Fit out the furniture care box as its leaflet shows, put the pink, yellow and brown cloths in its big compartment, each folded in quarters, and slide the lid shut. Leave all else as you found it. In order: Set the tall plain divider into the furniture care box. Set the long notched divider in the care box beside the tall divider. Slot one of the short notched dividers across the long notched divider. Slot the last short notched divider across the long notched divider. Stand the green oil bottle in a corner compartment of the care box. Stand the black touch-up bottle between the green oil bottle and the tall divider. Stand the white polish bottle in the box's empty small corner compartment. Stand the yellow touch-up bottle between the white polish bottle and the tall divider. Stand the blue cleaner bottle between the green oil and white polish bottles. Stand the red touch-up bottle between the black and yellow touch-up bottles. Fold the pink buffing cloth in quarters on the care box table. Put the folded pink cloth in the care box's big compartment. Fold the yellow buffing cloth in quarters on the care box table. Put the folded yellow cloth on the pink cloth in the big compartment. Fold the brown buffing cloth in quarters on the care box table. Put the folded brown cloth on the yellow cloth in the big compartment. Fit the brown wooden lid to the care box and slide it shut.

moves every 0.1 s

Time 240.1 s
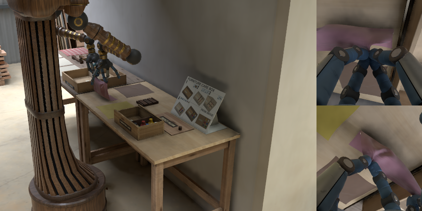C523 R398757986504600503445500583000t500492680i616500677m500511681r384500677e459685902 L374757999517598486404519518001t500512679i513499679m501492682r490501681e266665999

R483518488499500502500 L483518488498500503500
R483518488499500502500 L483518488498501503500
R484518488499500502500 L483517488499501503500
R485517489499500502500 L485516489499501502500
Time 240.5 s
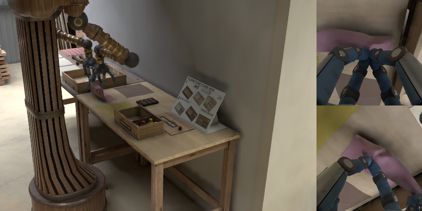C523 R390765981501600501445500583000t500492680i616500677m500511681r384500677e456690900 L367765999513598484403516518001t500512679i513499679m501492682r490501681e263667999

R490510493 L490510493
R496503496 L496503497500500501500
hold
R500499499500500501500
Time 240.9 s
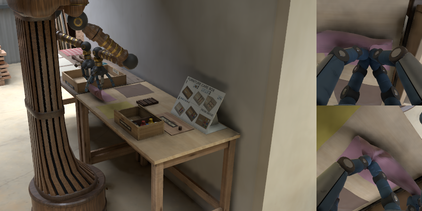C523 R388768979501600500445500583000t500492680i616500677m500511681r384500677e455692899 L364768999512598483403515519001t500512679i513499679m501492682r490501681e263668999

R500499499
hold
hold
R501506499 L501505499
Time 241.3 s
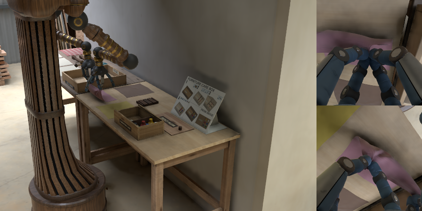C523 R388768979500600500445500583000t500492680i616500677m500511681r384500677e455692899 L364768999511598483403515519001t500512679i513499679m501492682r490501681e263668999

R502512500 L503512501
R503514501 L503514501
R504514502 L504514502
R508515505e500499504 L508515505
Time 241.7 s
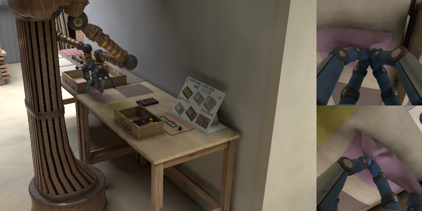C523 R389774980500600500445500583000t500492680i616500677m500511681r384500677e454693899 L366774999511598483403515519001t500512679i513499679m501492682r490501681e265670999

R513515508 L513515508
R517515510 L516515510
R517516510 L517516510
R516516510 L516516510
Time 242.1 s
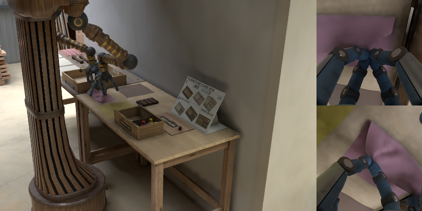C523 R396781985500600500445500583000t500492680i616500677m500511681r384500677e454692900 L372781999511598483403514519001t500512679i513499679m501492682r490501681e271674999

R516515510 L516515510
R514512509 L514511509501499498500
R512509507 L512508507501499497500
R511507507 L511507507502499497500
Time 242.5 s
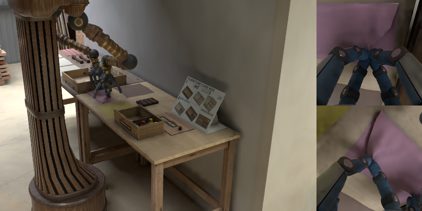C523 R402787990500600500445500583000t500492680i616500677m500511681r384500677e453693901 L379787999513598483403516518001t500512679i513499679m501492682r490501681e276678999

R511506507 L511507508502499497500
R512507507 L512507508502500497500
R511507506 L511506507502500497500
R506504503 L507503503
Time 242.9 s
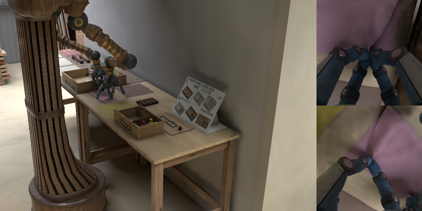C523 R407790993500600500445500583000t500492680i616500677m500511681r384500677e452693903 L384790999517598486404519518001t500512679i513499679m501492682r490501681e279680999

R502500500
hold
hold
hold
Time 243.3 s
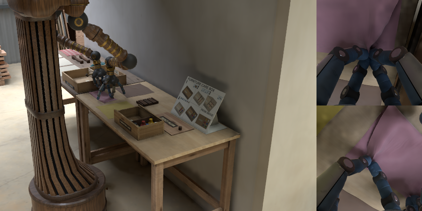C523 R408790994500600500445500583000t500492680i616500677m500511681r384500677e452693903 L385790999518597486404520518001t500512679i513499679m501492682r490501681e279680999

hold
R503501500i501500500m500487493r499500499 L503501501502500502500t500493496i489501494m499516491r515499491
R505501502t500508496i504500498m500488494r496500498 L506501503504500504500t500494497i491501496m499514493r513499493
R506501502t500507496i506500497m500489494r493500497 L507501503505500504500t500495497i493501496m499512493r512499493
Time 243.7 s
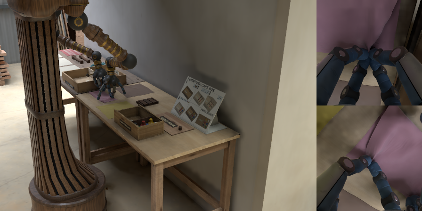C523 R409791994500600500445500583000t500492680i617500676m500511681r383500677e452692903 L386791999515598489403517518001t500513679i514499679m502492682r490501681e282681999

R506502502i507500496r492500496e501496506 L506501503505500504500t500496498i493501497m498511494r511499494
R503503501i508500496m500490495r493500496 L503502502i494501497m498510495
R500504499t500506497i507500496r493500496 L500503500t500496498r510499495
Ri506500497m500491495r494500496 Li495501497m498509495
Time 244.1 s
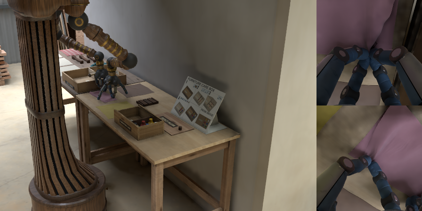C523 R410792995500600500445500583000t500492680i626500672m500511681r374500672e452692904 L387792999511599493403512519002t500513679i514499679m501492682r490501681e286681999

Ri505500497r495500497 L499500498r509499495
R500499499r496500498 Lt500497498i495501498m499509496
Ri503500498r497500498 Li495501498
hold
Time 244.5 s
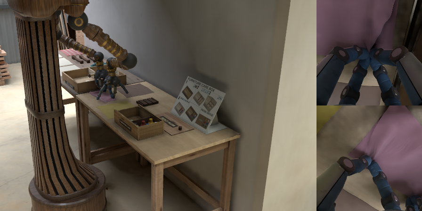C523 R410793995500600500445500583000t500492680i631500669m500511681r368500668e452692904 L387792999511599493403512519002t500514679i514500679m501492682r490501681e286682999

Rm500491496r499500499 Lm499508496
R500500498t500500498i504500497m500497497r496500497 L499500499t500500499i499500498m498502497r504498496
R500501498t500490499i510500493m500507498r490500493 L499501500t500506500i505500499m498491499r493498498
R500501497t500484499i512500490m500515498r488500491 L499500500501500501500t500509500i509500500m499484500r487498499
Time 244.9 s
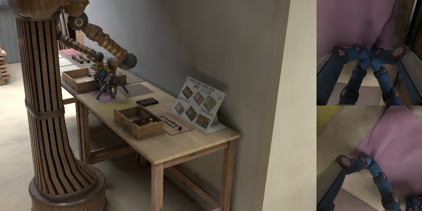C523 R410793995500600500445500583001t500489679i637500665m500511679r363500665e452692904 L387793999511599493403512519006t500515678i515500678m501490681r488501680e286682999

R501500496t500483501m500516500r491500493 Lt500508501m499486498r488499499
R502499496t500491500m500510501 L500499500502500501500t500505500i506500501r492500500
R502499496i503500497 L499499500502500502500
R501499496i503500497 L499499500
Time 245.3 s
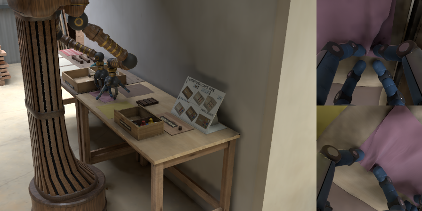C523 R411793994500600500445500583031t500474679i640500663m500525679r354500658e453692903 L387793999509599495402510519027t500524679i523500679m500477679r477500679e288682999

R501499496i506500495m500501500 L499499500501500501500
R501499497 L499499500502500501500
R501499497i505500496 L499499500502500502500
R501499496i503500497
